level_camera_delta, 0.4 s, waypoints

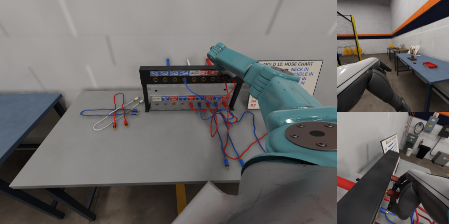R 305 403 703, -6 91 40, 99 10 -8, 3, tips 12 35 106, 18 60 109, 6 45 63. L -588 386 -140, -30 70 65, 95 25 16, 72, tips 15 12 123, 16 -106 124, 6 -44 74. Base. Head -42 42. Camera 1450, 0 67 74, 100 0 0

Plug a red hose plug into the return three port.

R498500513501501499497t508523485i505476482m500500500 L500500502500500500500t500500500i500500500m500500500 B500500500 E500500
